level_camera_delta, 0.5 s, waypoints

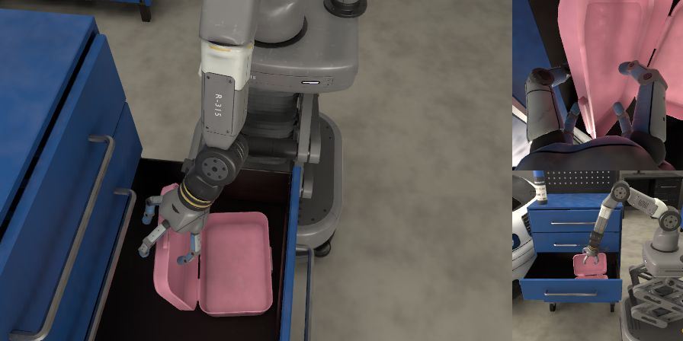R -154 745 354, -48 86 -18, 68 24 -69, 80, tips 0 -47 123, 46 0 123, 0 46 123, -46 0 123. Camera 886, 1 83 56, 100 -1 0

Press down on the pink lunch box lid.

R576479503504504502501t500499501i500500500m500500500r500500500
